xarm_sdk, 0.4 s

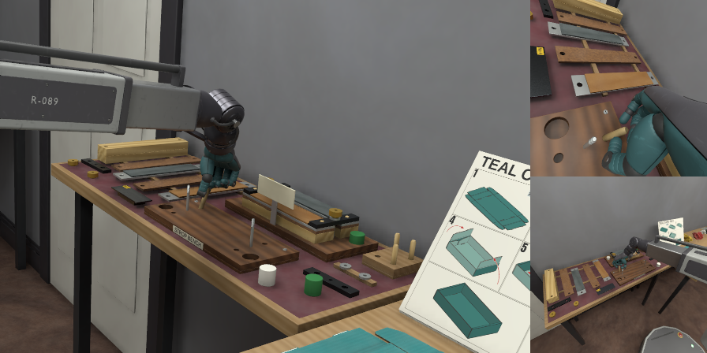R 614 373 44, -20 -4 -98, 54 83 -14, 9, tips 17 28 104, 18 68 105, 6 36 86, -9 31 78, -18 32 70. Base. Camera 149 -1017 527, 38 88 -28, 92 -37 9
arm.set_servo_cartesian([613.7, 372.7, 44.2, -171.9, -8.3, 146.1])
arm.set_gripper_position(78)
arm.move_thumb(17.3, 28.5, 103.7)
arm.move_index(17.7, 67.6, 104.9)
arm.move_middle(5.8, 36.4, 86.3)
arm.move_ring(-8.7, 31.3, 78.4)
arm.move_little(-18.3, 32.4, 70.4)
base.move(0.0, 0.0, 0.0)

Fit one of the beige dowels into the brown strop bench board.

arm.set_servo_cartesian([614.9, 372.1, 44.8, -170.3, -11.1, 145.8])
arm.move_thumb(17.1, 28.1, 103.7)
arm.move_index(18.4, 67.9, 105.0)
arm.move_middle(6.2, 35.8, 85.9)
arm.move_ring(-8.9, 31.2, 77.8)
arm.move_little(-17.8, 32.4, 70.4)
base.move(0.0, -0.1, 0.0)
